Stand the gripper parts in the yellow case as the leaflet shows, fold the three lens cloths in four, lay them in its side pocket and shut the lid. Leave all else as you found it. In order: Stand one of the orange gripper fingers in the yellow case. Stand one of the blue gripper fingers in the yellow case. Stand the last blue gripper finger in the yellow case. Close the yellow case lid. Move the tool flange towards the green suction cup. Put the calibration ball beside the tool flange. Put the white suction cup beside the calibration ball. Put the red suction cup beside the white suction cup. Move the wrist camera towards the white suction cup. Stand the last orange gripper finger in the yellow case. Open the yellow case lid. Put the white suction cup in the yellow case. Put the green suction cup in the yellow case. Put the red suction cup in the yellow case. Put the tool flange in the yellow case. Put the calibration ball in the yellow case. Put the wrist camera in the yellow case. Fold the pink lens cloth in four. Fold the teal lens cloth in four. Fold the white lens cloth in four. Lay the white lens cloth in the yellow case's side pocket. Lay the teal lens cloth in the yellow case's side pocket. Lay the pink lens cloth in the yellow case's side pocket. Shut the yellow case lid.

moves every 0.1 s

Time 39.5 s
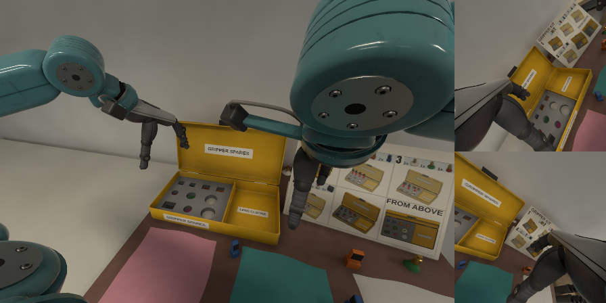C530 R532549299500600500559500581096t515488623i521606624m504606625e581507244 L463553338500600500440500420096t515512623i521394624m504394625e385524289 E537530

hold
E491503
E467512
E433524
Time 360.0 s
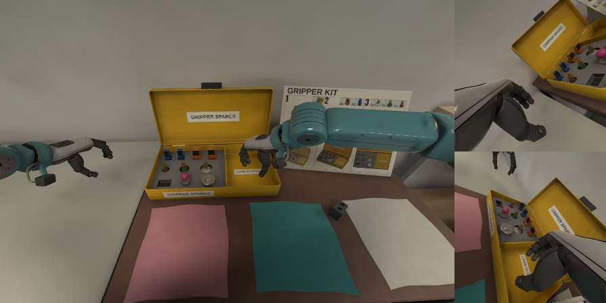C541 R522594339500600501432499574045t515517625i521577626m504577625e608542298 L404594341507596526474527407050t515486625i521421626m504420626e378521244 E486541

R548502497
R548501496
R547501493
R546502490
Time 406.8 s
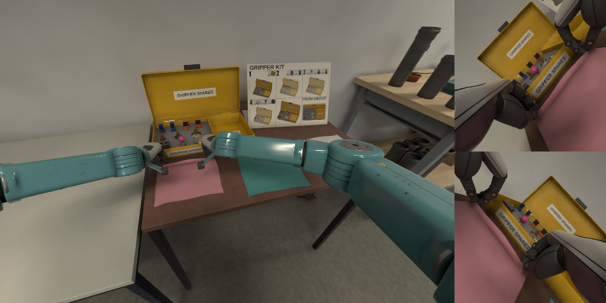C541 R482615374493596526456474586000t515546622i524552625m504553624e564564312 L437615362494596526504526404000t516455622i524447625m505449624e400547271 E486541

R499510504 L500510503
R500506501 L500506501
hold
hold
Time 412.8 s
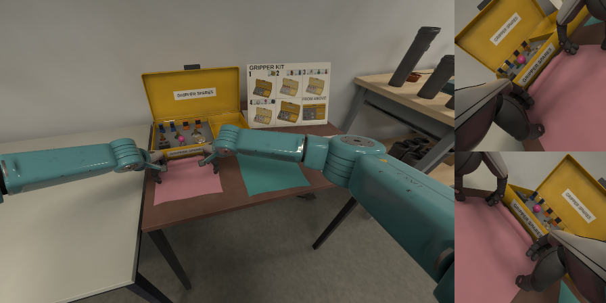C541 R485619365499600502454498589044t515518624i522576625m504576625e564562313 L440619353500600502505502400044t515482624i521424625m504424625e401544273 E486541

R500504500t501510499i499495499m500497499 Lt501492499i500505499m500503499
Rt501515498i499491499m500495499 Lt501486498i500508499m500505499
Rt501515497i500491499m500495499 L499504501500500501500t501486498i500508499m500505499
Rt501511498i500493499m500495499 Lt502484497i500510498m500506499
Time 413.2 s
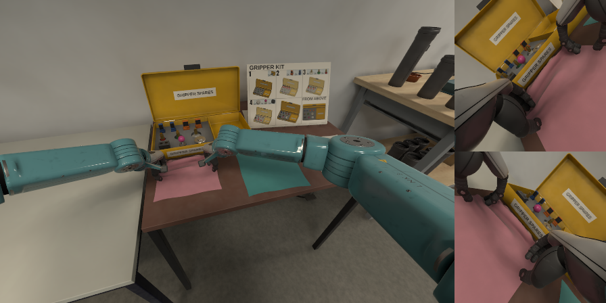C541 R485619364499600502454498589022t516532622i521567624m504571624e564562313 L440620353500600502505502400023t516469622i521433624m504429624e401544273 E486541

Rt500489502i500504501m500501501 L500503500t501491498i500507499m500505499
R501503500t499491502i500504501m500502501 L500503499m500504500
Rt499488503i500505502m500500502 Lt499502502i500500501
Rt499491502i500501501m500499501 L500503500t499505502i500498501m500501501
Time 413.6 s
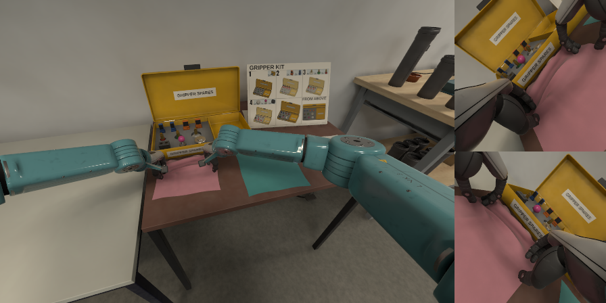C541 R485619365499600502454498589030t515526624i521571626m504571626e564562313 L440620353499600502505502400013t516464622i521438624m504434624e401544273 E486541

Rt499491502m500499500 L500504500t499505502
Li500498501m500501501
Rt500493501 Lt499505502i500498501
Rt500501500i500497499m500499500 Li500498501m500500501
R501505500t501508499i500494499m500497500 Lt500506502i500497501m500498501
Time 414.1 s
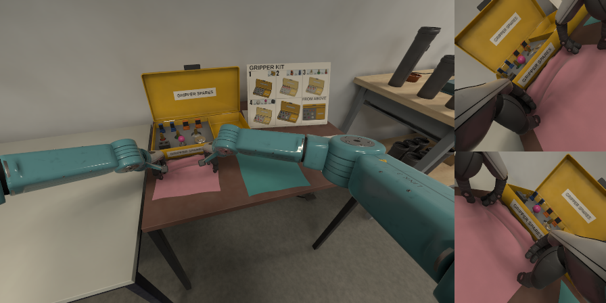C541 R485619365499600502454498589032t515523625i521570626m504570625e564562313 L440620354500600502505502400014t516465623i521437624m504435625e401544273 E486541

Rt501513497i500491498m500496499 Lt500509502i500496501m500497501
R500504500t501514497i500492498m500496499 Li500496501
Rt501507498i500496499 L499504499t499510502i500496501m500497501
Rt500500501i500500501 Lt499510501i500496500
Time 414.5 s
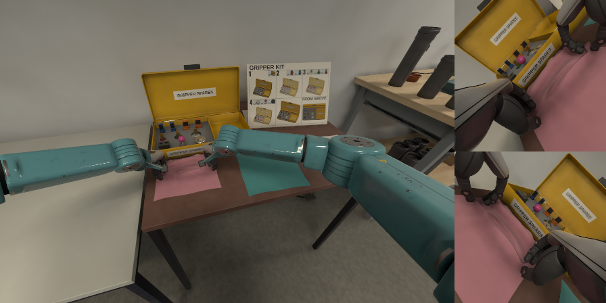C541 R485619364499600502454498589011t516537622i521561624m504565624e564562313 L440619354500600502505502400021t515469624i521433625m504433625e401544273 E486541

R500503500t500496502i500502501 Lt499510501m500497500
Rt500495502m500500501 Lt500510501i500498500
R501504500 Li500501500
Lt500508501m500501500
Rt499495501 L500504499t500502501i500499500m500499500
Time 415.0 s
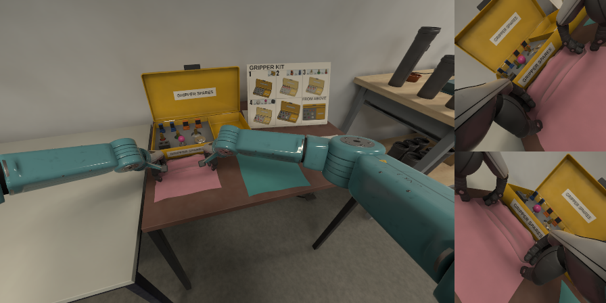C541 R485619365499600502454498589013t516536623i521563625m504565625e564562313 L440619354500600502505502400029t515475624i521431625m504431625e401544273 E486541

Rt499494502i500502501 Lt501490498i500506499m500503499
Rt499492502i500503501m500501501 Lt502478494i500513497m500507498
R501505500 Lt504470489i499519494m500510497
Rt500494501i501500500m500499500 Lt503474489i499517494m500510497
